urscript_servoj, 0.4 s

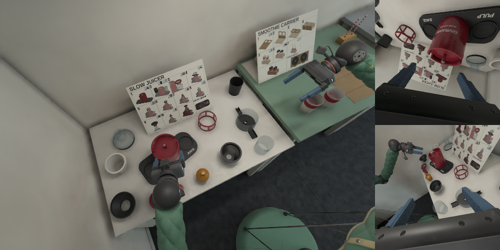R joints 8 50 -2 129 -86 72 -17, 592 -263 355, 23 80 -55, 86 -43 -26, 110. L joints 8 41 -10 123 -134 64 12, 716 289 233, 67 -39 -63, 39 91 -14, 96. Torso joints 797. Base. Camera 454 346 972, 40 -25 -88, -61 -79 -5
servoj([0.1346, 0.8797, -0.0354, 2.2541, -1.4989, 1.2597, -0.2974]) # right
rq_move(0) # right
servoj([0.1326, 0.7078, -0.1821, 2.1502, -2.3465, 1.1164, 0.2050]) # left
rq_move(32) # left
set_torso([0.797])
set_base([0.000, 0.000, 0.0000])

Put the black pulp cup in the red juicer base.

servoj([0.1331, 0.8799, -0.0338, 2.2552, -1.4982, 1.2591, -0.2976]) # right
servoj([0.2478, 0.5978, -0.3465, 2.0963, -2.4219, 1.1230, 0.1534]) # left
set_base([0.000, 0.000, -0.0003])
